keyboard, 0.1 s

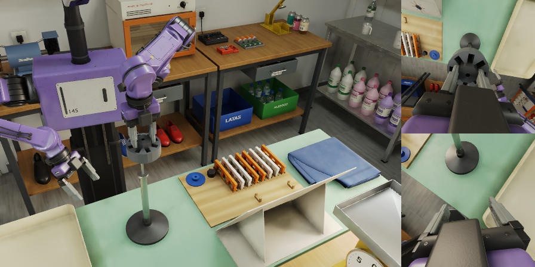R -361 876 847, 53 83 -17, -32 1 -95, 94. L -143 614 786, 0 100 1, -88 1 -47, 44. Base. Camera 1006, 2 60 80, 100 -3 0

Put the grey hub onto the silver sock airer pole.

L> a1 f1 x10
